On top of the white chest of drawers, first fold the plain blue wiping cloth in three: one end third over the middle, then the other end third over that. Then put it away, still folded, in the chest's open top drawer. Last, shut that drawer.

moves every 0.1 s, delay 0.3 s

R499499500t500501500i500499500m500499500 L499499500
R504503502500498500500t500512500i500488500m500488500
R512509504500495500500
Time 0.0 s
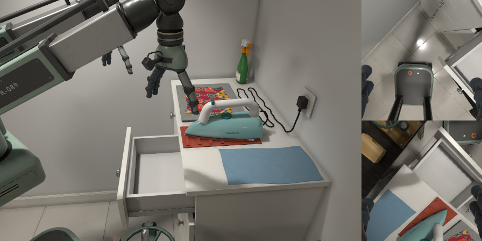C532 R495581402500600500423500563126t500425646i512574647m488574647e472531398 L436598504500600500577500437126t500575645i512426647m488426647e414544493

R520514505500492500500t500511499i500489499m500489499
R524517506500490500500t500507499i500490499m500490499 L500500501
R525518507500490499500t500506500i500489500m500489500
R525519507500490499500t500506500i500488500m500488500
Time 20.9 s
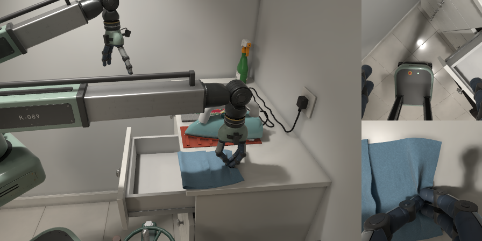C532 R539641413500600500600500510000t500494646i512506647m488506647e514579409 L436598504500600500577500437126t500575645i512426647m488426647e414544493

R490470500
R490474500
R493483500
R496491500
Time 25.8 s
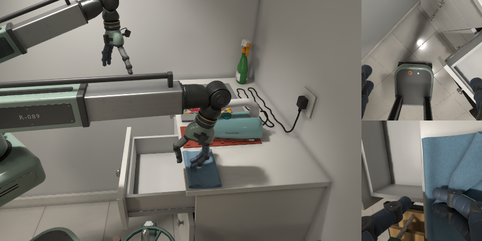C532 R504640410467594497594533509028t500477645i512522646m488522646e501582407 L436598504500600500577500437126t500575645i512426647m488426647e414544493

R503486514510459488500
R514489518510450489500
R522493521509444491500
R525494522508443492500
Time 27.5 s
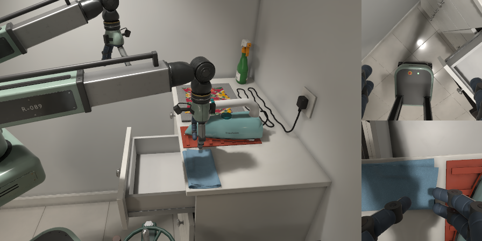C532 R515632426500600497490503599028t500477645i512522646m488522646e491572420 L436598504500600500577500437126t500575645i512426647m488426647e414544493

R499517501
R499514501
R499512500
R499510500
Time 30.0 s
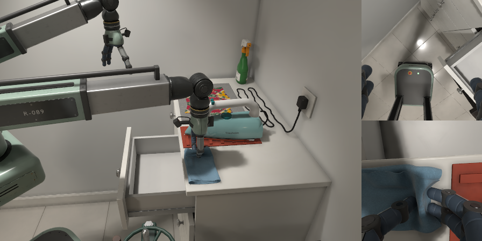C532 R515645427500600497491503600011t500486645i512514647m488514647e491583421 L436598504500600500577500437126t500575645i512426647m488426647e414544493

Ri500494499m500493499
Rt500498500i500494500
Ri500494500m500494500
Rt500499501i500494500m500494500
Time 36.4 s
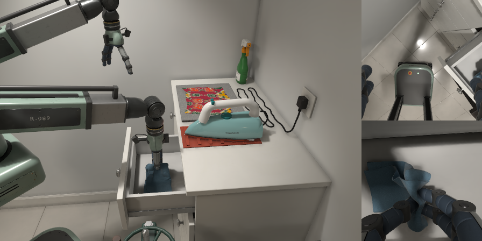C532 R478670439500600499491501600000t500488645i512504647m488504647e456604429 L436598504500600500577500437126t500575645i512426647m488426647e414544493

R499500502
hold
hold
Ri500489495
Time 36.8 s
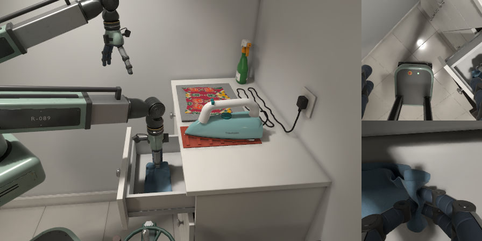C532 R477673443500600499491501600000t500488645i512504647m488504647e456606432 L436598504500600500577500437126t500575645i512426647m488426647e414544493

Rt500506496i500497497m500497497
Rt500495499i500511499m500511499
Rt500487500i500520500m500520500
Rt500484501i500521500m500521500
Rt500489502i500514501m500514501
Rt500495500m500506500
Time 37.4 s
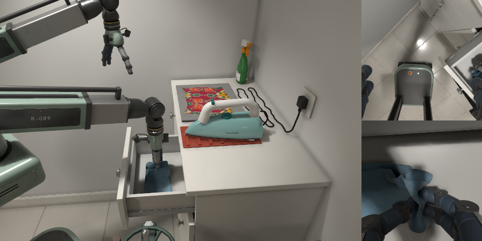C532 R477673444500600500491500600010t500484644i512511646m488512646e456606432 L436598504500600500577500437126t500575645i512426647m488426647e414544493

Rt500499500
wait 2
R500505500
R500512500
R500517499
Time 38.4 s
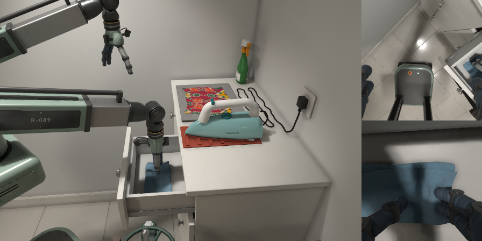C532 R478678443500600500491500600034t500474645i512525647m488525646e456610432 L436598504500600500577500437126t500575645i512426647m488426647e414544493

R500494500
R500481500
R499467500
R498458500
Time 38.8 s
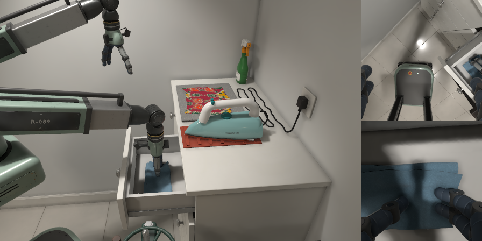C532 R477680443500600500491500600034t500474645i512525647m488525646e456612432 L436598504500600500577500437126t500575645i512426647m488426647e414544493

R496454500
R492451500498500500500
R485449501495500500500
R473453503493500500500
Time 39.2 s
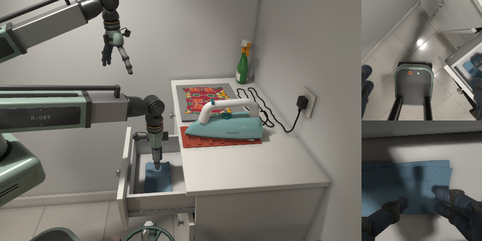C532 R477667443500600500491500600034t500474645i512525647m488525646e455601432 L436598504500600500577500437126t500575645i512426647m488426647e414544493

R462461506492500499500
R451475510492500499500
R445487514492500500500
R441496516493500500500
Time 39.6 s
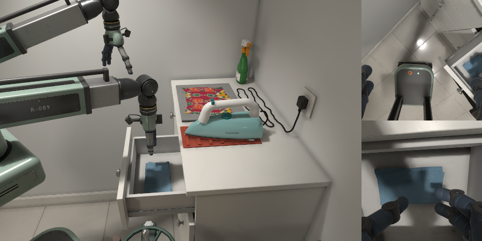C532 R471652444501600494491506599034t500474645i512525647m488525646e451590433 L436598504500600500577500437126t500575645i512426647m488426647e414544493

R443499516493500500500
R451499513494500500500
R463499510495500500500
R478499506
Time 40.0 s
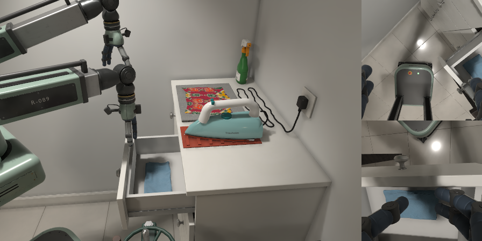C532 R448647449502599483491517598034t500474645i512525647m488525646e429585441 L436598504500600500577500437126t500575645i512426647m488426647e414544493

hold
hold
R500500500
hold
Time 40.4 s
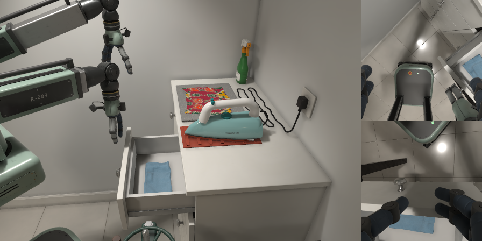C532 R439647451503598479491521597034t500474645i512525647m488525646e421586445 L436598504500600500577500437126t500575645i512426647m488426647e414544493

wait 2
R499509500
R498520500
R498529500
R498531500
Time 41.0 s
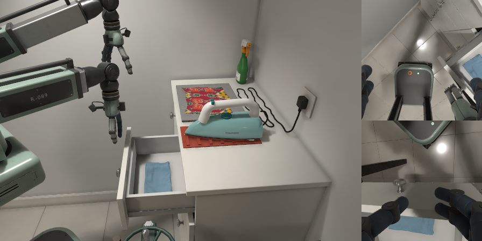C532 R439647451502598479491521597034t500474645i512525647m488525646e421586445 L436598504500600500577500437126t500575645i512426647m488426647e414544493

R501529500
R504524501500500499500
R510515501500500498500
R515507501501500497500
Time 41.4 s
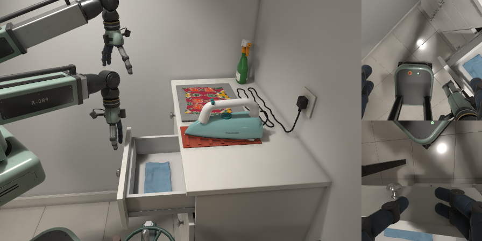C532 R438657451502598479491521597034t500474645i512525647m488525646e421595445 L436598504500600500577500437126t500575645i512426647m488426647e414544493

R521501502502499495500
R525499502503499494500
R535498503504499491500
R542498503506500489500
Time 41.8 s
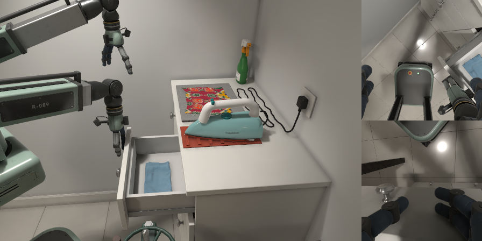C532 R442663451504598479491521597034t500474645i512525647m488525646e423598445 L436598504500600500577500437126t500575645i512426647m488426647e414544493

R546497503507500487500
R547496503507499486500
R547496504507499486500
R547497504507499486500m500499500
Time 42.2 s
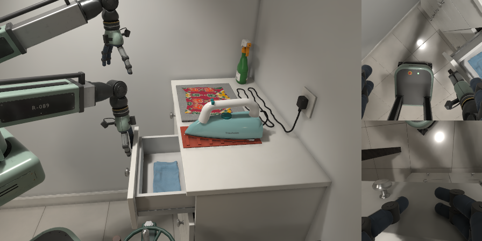C532 R451663452513598484491518598035t500474645i512525647m488525646e427598444 L435598504500600500577500437126t500575645i512426647m488426647e414544493

R546497504507499486500
R546497503507499486500
R546497503507499486500
R546497503507499487500
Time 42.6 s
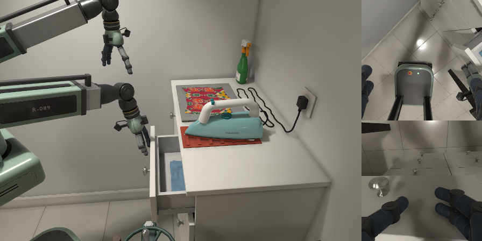C532 R467663454528596492491511599035t500474645i512525647m488525646e432599442 L435598504500600500577500437126t500575645i512426647m488426647e414544493

R541497503506499489500
R534497503505500491500
R526497502503500494500
R521497502
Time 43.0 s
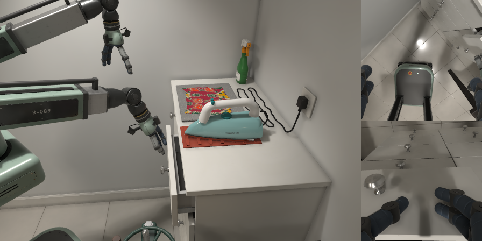C532 R485662455544590502491503600034t500474645i512525647m488525646e440602439 L436598504500600500577500437126t500575645i512426647m488426647e414544493

R518497502
R515498501
R510498501m500501501
hold
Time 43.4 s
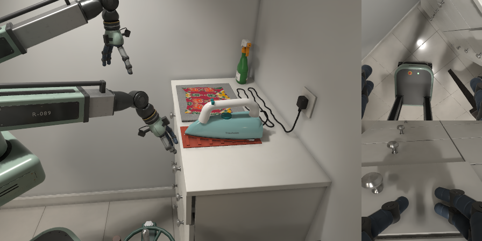C532 R494662456549587505490500600034t500474645i512525647m488524646e445603439 L436598504500600500577500437126t500575645i512426647m488426647e414544493

hold
hold
R509498501
R511498501m500502501
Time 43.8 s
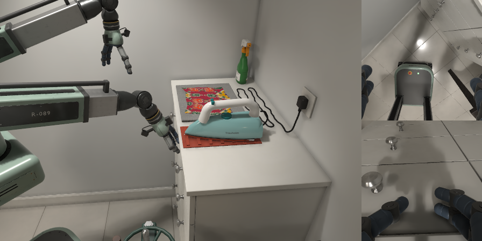C532 R495662456549587505489500599034t500474645i512525647m488524646e446603439 L435598504500600500577500437126t500575645i512426647m488426647e414544493

hold
Rm500503502
R511498501
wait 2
R503497500500502501500t500488500i500512500m500517502
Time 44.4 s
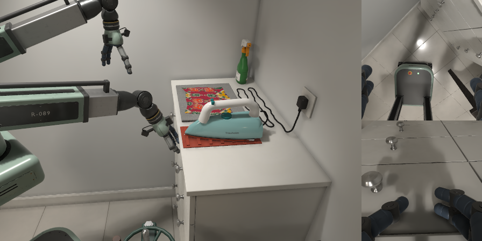C532 R495662456548587505488501599034t500474645i512525647m488524646e446603439 L435598504500600500577500437126t500575645i512426647m488426647e414544493

R494496499500502503500t500487500i500513500m500521501
R484495499500502505500m500523501
R475495499500502507500m500516499
R470491499500501508500m500500499
R469486498499501509500m500494499 L499498500
R470481498499500510500m500493500
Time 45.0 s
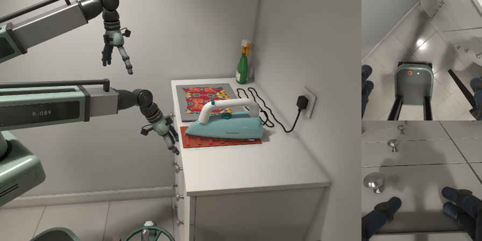C532 R493661456545589504490500599061t500462645i512537647m488543648e445601439 L436598504500600500577500437126t500575645i512426647m488426647e414544493

R471478498499500511500 L500499500
R474478498499500510500
R479482498499500508500m500499500
R487489499m500499500
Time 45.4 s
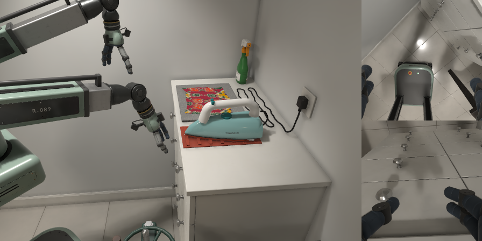C532 R481656455535594503490500600061t500461645i512538647m488540647e440594438 L436598504500600500577500437126t500575645i512426647m488426647e414544493

hold
R498498501500500501500
hold
R500499500
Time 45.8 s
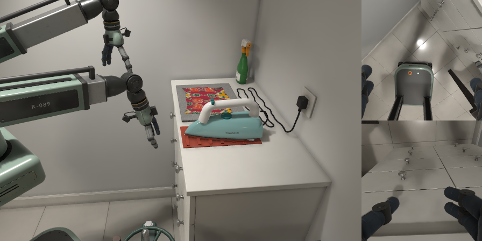C532 R475651454527596502490500600060t500461645i512538647m488539647e439590438 L436598504500600500577500437126t500575645i512426647m488426647e414544493

hold
hold
hold
hold
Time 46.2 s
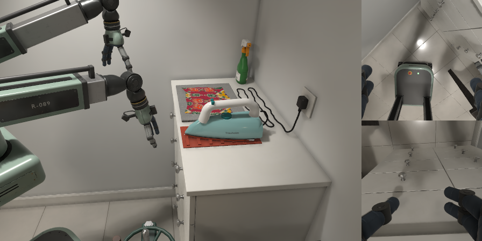C532 R474651454526597502490500600060t500461645i512538647m488538647e439589438 L436598504500600500577500437126t500575645i512426647m488426647e414544493

R500499500
hold
hold
hold
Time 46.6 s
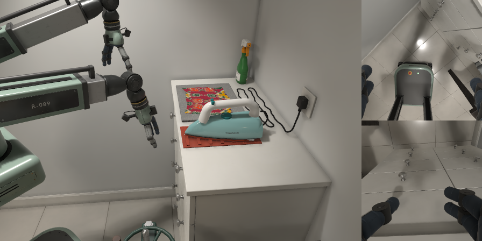C532 R474651454526597502490500600060t500461645i512538647m488538647e439589438 L436598504500600500577500437126t500575645i512426647m488426647e414544493

hold
hold
hold
hold
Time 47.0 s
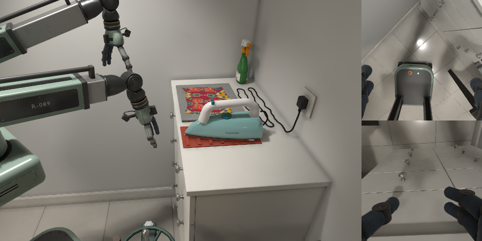C532 R474651454526597502490500600060t500461645i512538647m488538647e439589438 L436598504500600500577500437126t500575645i512426647m488426647e414544493

done
